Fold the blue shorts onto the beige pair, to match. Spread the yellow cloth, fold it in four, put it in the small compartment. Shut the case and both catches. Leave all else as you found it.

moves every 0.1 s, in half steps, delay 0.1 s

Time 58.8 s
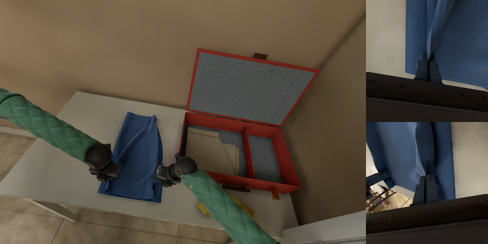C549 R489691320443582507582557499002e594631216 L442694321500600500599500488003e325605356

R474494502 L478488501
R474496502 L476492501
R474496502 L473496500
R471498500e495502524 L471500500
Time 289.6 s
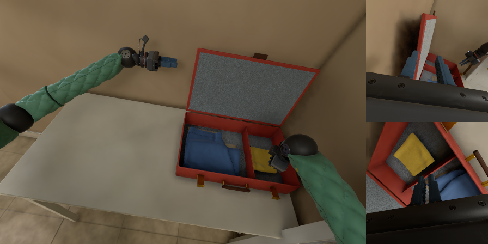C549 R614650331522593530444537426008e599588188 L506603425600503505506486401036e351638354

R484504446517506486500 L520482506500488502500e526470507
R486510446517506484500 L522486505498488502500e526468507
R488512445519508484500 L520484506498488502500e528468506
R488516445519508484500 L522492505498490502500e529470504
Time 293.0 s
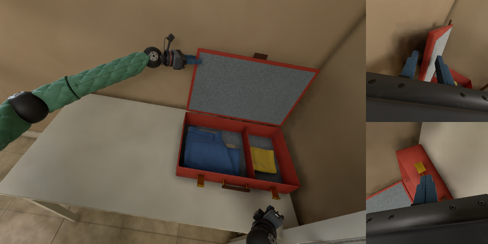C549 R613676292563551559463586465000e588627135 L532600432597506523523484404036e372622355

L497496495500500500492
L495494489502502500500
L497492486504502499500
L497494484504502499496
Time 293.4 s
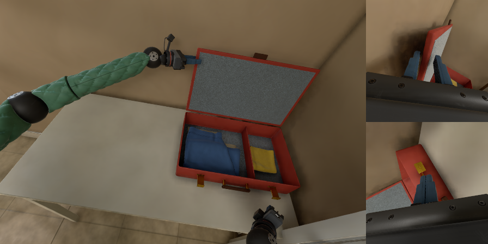C549 R613676292563551559463586465000e588627135 L532600431597506522523484404028e372623355

L497492484506502499500
L497492484506504499500
L497492484506504499500
L497492484504504499500
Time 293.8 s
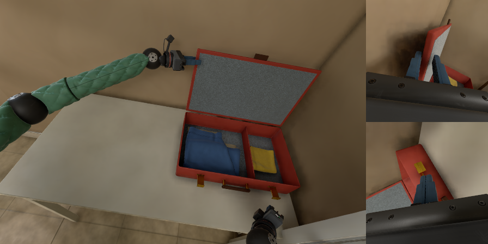C549 R613676292563551559463586465000e588627135 L532599429598504520521487403024e371624355

L495494485504502499500
L495494485504502499500
L495494485506504499500
L495494485506504499500
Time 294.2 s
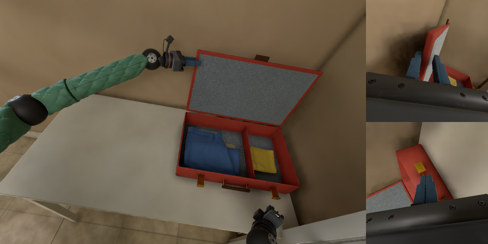C549 R613676292563551559463586465000e588627135 L532599426598503518519491402024e370627354

L497494484506504499500
L497494484
L497494484504504499500
L495494485506504499500
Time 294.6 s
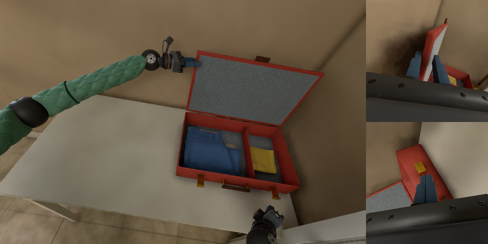C549 R613676292563551559463586465000e588627135 L532599423599502516516494402024e370628354

L495494485506502499500
L495496485504502499500
L495496485504504499500
L495496485506504499500
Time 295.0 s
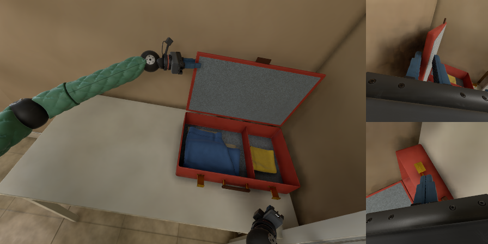C549 R613676292563551559463586465000e588627135 L531598421599501514514497401024e369630354

L495494485506504499500
L495494485
L495494485504502499500
L495496487506502501500
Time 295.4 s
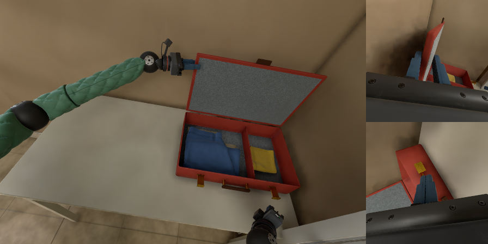C549 R613676292563551559463586465000e588627135 L531598417599500511511500401024e368633353

L495496487506504499500
L497496484504504499500
L497498484504504499500
L495494485506504499500
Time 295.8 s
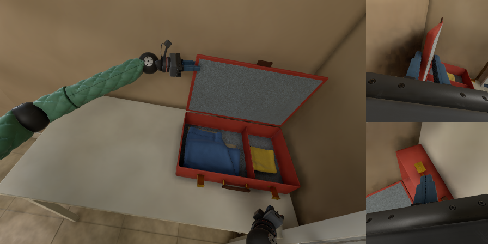C549 R613676292563551559463586465000e588627135 L531598415600499509509504400024e368635353

L495496487
hold
hold
hold
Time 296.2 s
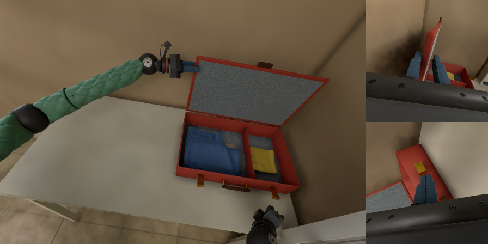C549 R613676292563551559463586465000e588627135 L530598413600499507507506400024e368636353

L493498479510504500500e511512495
L491500461518508500500e505518495
L491502449520508500500
L490504447520508498500
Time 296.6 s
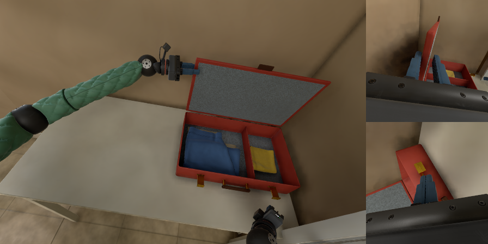C549 R613676292563551559463586465000e588627135 L530599408600499504504514401024e367637353

L491506442520510500500
L491508441522510499500
L491512439524510499500
L491516439525510501500e498530490
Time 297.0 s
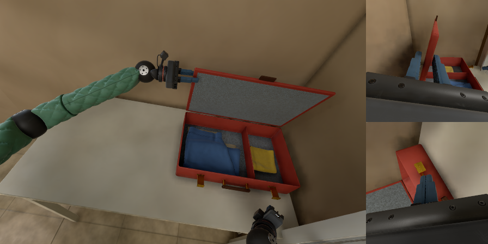C549 R613676292563551559463586465000e588627135 L528601396600498497498530404024e364643351

L491518439525510501500e498524492
L489520439525512501500
L490526437525512503500
L491528441525510503500
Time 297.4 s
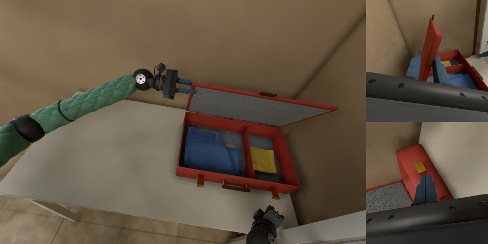C549 R613676292563551559463586465000e588627135 L527606384599500489490546412024e361649350

L489530443525508503500
L490532445525508503500e496522493
L491532449525510503500e497516495
L492532453523510503500e501516494
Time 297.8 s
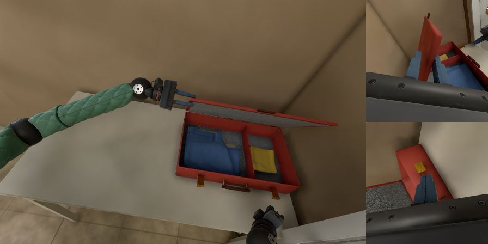C549 R613676292563551559463586465000e588627135 L526613372599505484484561423024e357653349

L492534455521508504500
L493534459522508505500
L492532463520506506500
L493530467517506504500
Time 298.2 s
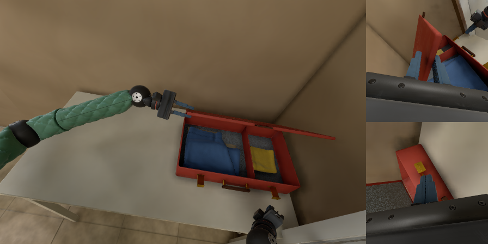C549 R613676292563551559463586465000e588627135 L525621363597511479478572435024e355656348

L494516481
hold
hold
L498506490506502501500
L498516480513504503500
